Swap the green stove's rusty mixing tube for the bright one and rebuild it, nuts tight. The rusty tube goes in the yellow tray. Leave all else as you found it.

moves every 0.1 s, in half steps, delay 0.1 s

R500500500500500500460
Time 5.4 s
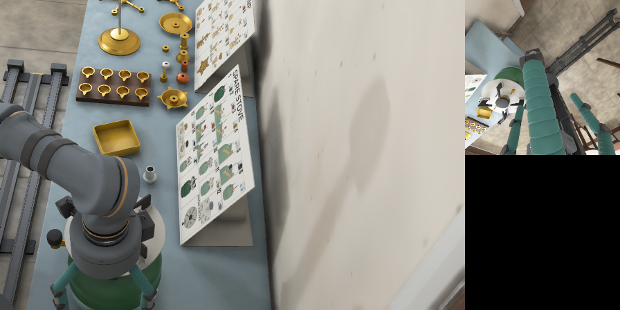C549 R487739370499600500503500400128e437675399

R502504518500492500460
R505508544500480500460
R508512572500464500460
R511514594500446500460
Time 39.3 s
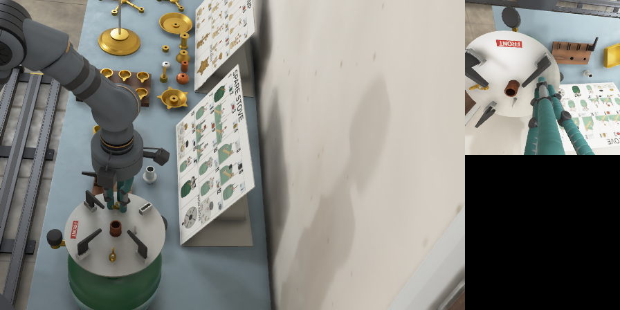C549 R482781446501600500414501550016e436669442

R500498498498386500500
R500498498498388500500
R501498498498386500500
R501498498498386500500
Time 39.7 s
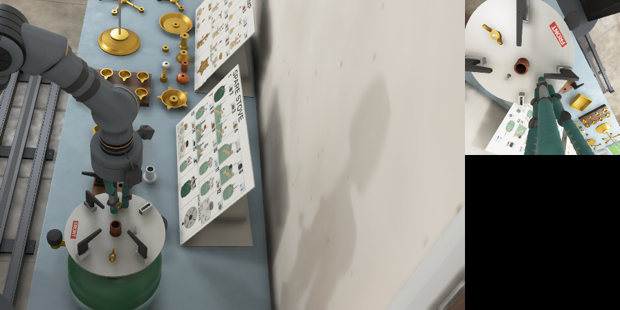C549 R482781445501600500406501466016e436669439

R501498498498386500500
R501498498498388499500
R503498497498388499500
R504498499498386499500
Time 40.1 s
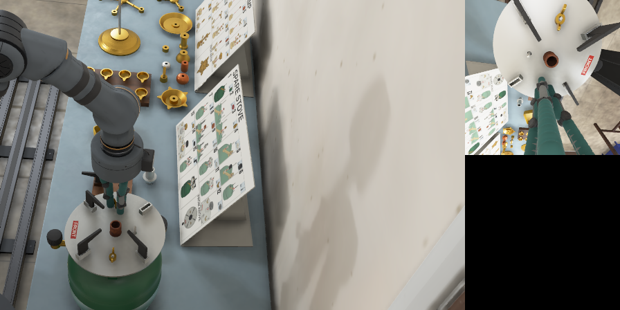C549 R482781445500600501455501411016e436670437

R504498499498386499500
R504498499498386499500
R504498501497386497500
R504498501499386496500
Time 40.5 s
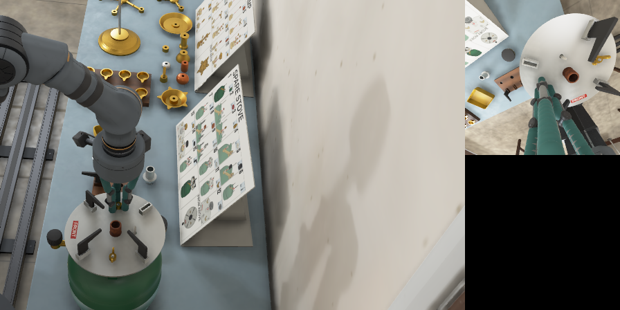C549 R483781445499600500549501413016e437671434

R504498501499386496500
R502498501499386496500
R502498501499386496500
R502498501500386498500
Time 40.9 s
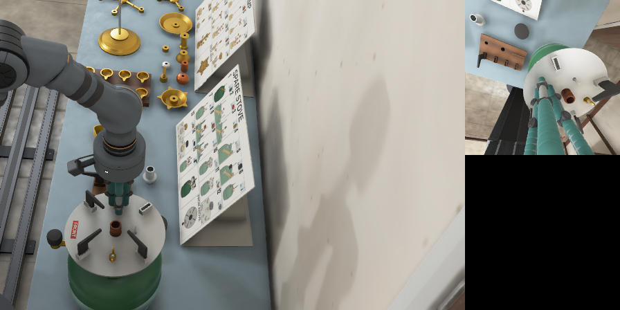C549 R483781445499600500598501482016e437671432

R502498501500388498500
R500498502501386496500
R500498502501386498500
R500498502500388498500
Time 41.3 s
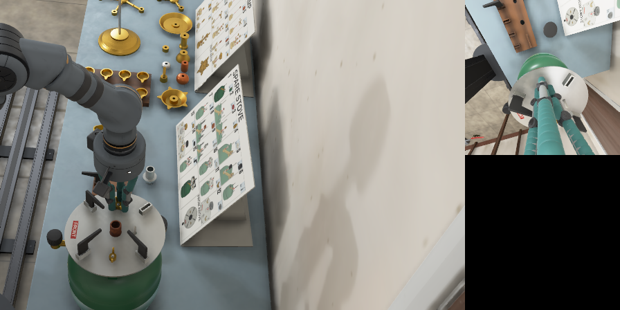C549 R483781445499600500577501564016e437672431

R500498502501394498500
R500498500501434498500
hold
R500498500501498498500
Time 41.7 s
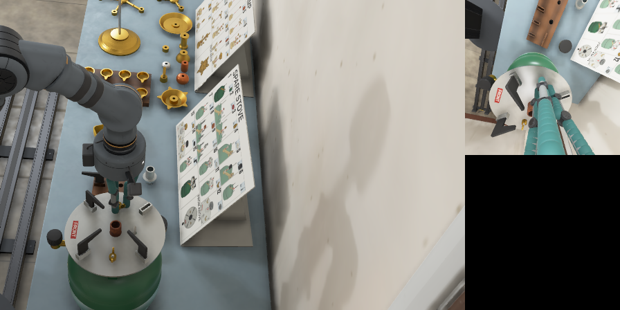C549 R483781446499600499536501593016e437673431

hold
R500498500501500498511
hold
hold
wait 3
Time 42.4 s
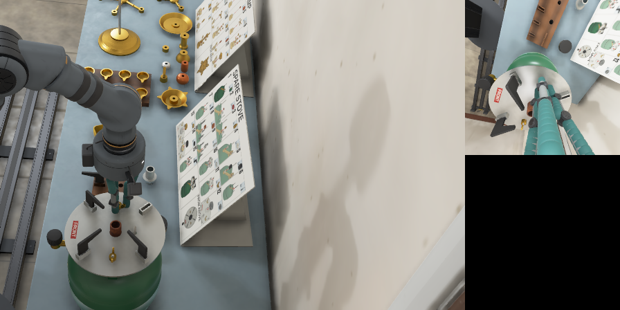C549 R483781446500600499536501593017e437672431

hold
hold
R500496500
R500480498
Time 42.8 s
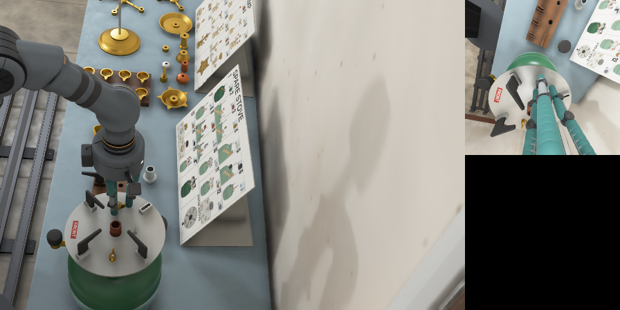C549 R483780446500600500536500593027e436672430

R500466498500508500500
R500474498500548500500
R500492500500592502500
R500500500500610502500
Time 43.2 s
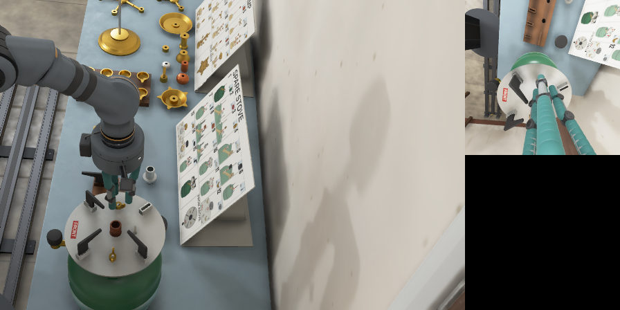C549 R483775445500600500567500574027e434670430

R500502500500612502500
R500500500500614500500
R500500500500614500500
R500500500502612500500
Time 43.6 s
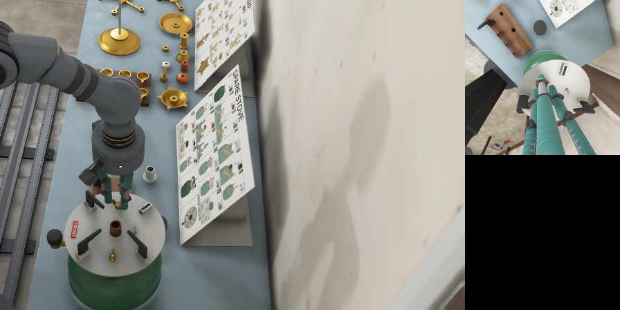C549 R483775445500600500600500497027e434670432

R500500500502614501500
R500500500500614502500
R500500502500612500500e499500504
R499500502500612500500
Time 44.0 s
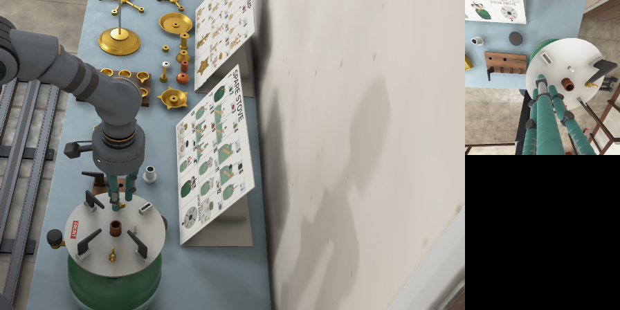C549 R483775445500600500562500422027e434669433

R500500498500614500500
R500500500502614500500
R500500502502614500500
R500500500500612502500
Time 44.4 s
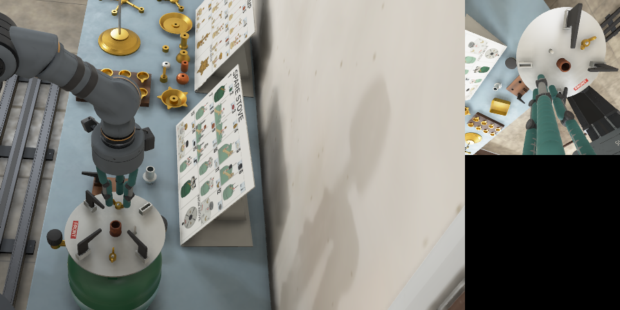C549 R483775445501600500479500402027e433669435

R500500500500612502500
R500500500500614500500
R498500500500614500500
R498500500500612500500
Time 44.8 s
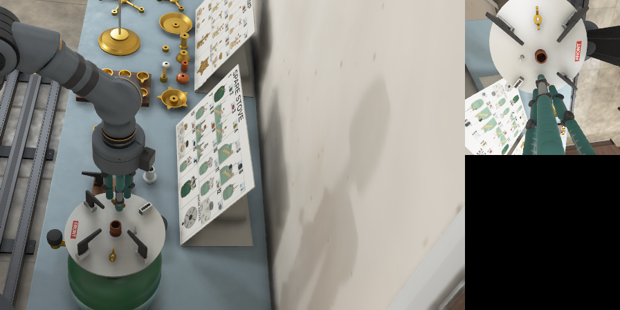C549 R483775445500600500411500454027e433668438

R500500500500612500500
R500500500500612500500
R500500500500612500500
R500500500500614500500
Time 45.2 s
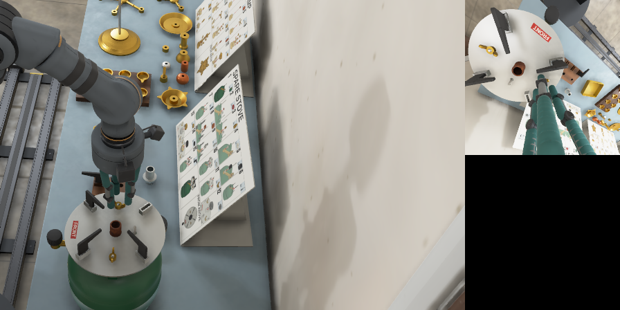C549 R483775445500600500407500537027e433668442

R500504500500606500500
R500520498500564500500
R500534498500522500500
R500526498
